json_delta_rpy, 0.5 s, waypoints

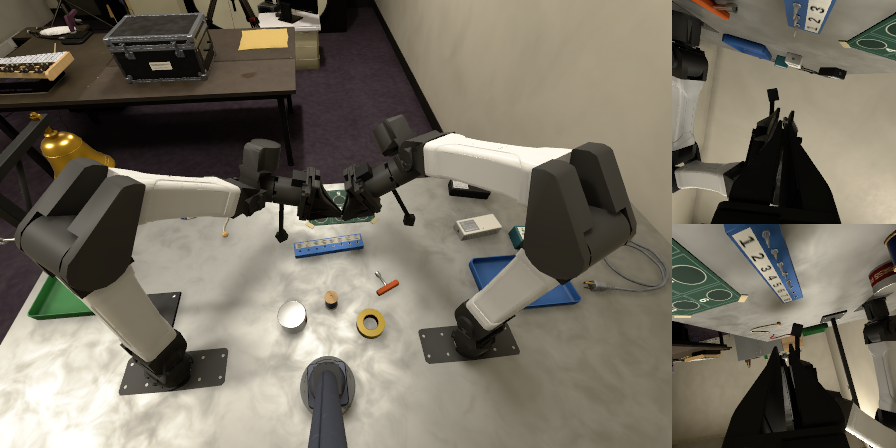R 333 -71 915, 1 81 -59, -100 5 5, 12. L 335 -47 921, -8 -97 -24, 100 -6 -7, 6. Camera -86 -7 1437, 60 -6 -80, -9 -100 0

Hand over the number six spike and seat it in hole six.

{"right": {"position": {"x": -2.1, "y": -4.1, "z": -8.7}, "rotation": {"roll": -0.6, "pitch": 0.0, "yaw": -0.5}}, "left": {"position": {"x": -2.0, "y": 4.5, "z": 4.0}, "rotation": {"roll": 1.1, "pitch": -0.6, "yaw": 0.6}, "grip": 0.06}}
